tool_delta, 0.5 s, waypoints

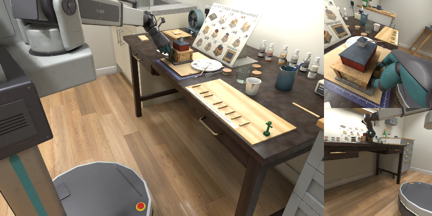R 37 451 1270, 37 91 16, 41 -1 -91, 9, tips 16 26 122, 15 67 123, 7 33 71, -8 29 65, -17 31 58. Base. Camera 1267, -1 54 84, 100 2 0

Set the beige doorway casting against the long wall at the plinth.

R498500502501500500491t500505499i500498500m499501509r499500506l500501508 B500500500
